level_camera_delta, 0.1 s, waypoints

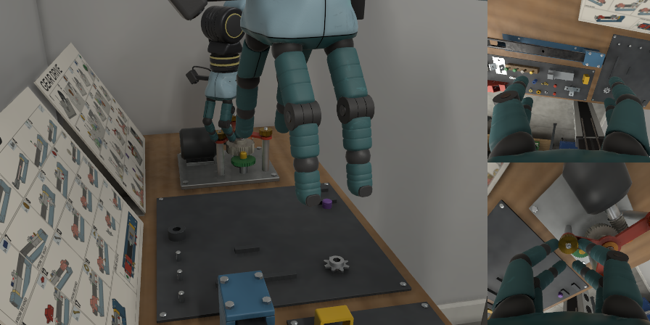R -40 329 931, 0 100 0, 47 0 88, 25, tips 19 -21 131, 19 20 131, -19 13 129, -19 -12 129. L 36 130 337, 0 100 0, -31 0 95, 112, tips 19 66 131, 19 -66 131, -19 -66 131, -19 66 131. Base. Camera 1286, -1 39 92, 100 2 0

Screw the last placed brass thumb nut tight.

R501500505500469500503t500498500i500503500m500503500r500497500 L501500500500500500500 B500500500
